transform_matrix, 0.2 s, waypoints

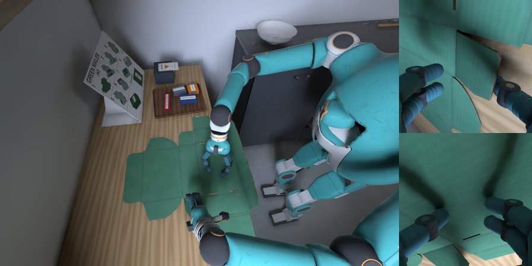R 563 32 822, 10 43 -90, -91 40 10, 38, tips 0 -26 144, 12 29 146, -12 28 147. L 671 166 838, 17 -60 -78, -1 79 -61, 48, tips 0 33 146, 12 -31 147, -12 -32 147. Base. Camera 671 352 1508, -8 -60 -80, -99 14 0
right matrix: -0.401 -0.911 0.095 0.563 -0.808 0.401 0.432 0.032 -0.431 0.096 -0.897 0.822; gripper: 0.038; thumb: 0.000 -0.026 0.144; index: 0.012 0.029 0.146; middle: -0.012 0.028 0.147
left matrix: -0.985 -0.008 0.171 0.671 -0.111 0.789 -0.604 0.166 -0.130 -0.614 -0.778 0.838; gripper: 0.048; thumb: 0.000 0.033 0.146; index: 0.012 -0.031 0.147; middle: -0.012 -0.032 0.147
base: 0.000 0.000 0.000

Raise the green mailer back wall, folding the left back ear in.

right matrix: -0.405 -0.911 0.080 0.561 -0.811 0.398 0.428 0.033 -0.422 0.108 -0.900 0.811; gripper: 0.042; thumb: 0.000 -0.031 0.146; index: 0.012 0.028 0.147
left matrix: -0.985 -0.008 0.170 0.672 -0.111 0.789 -0.604 0.166 -0.129 -0.614 -0.779 0.838; gripper: 0.047; thumb: 0.000 0.032 0.145
